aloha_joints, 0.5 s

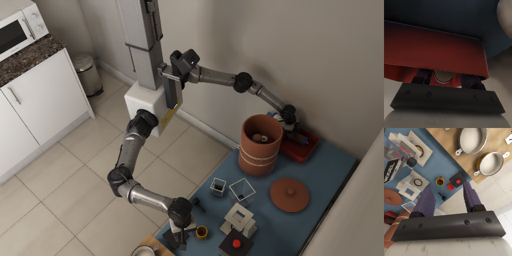R joints 130 66 -117 67 -86 100 -133, 511 -625 1118, 9 -11 -99, -77 -64 0, 58. L joints 76 29 -101 38 -81 44 -6, 749 354 741, 41 -10 -91, 23 97 0, 55. Torso joints 241. Base. Camera 816 -1030 2432, -31 54 -78, 89 45 -5
[1.323, 0.505, -1.757, 0.661, -1.416, 0.775, -0.101, 0.59, 2.269, 1.159, -2.048, 1.170, -1.499, 1.739, -2.323, 0.62, 0.241, 0.000, 0.000, 0.000]

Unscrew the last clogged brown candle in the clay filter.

[1.363, 0.534, -1.769, 0.721, -1.432, 0.798, -0.061, 0.62, 2.268, 1.158, -2.048, 1.170, -1.498, 1.738, -2.321, 0.62, 0.241, 0.000, 0.000, 0.000]
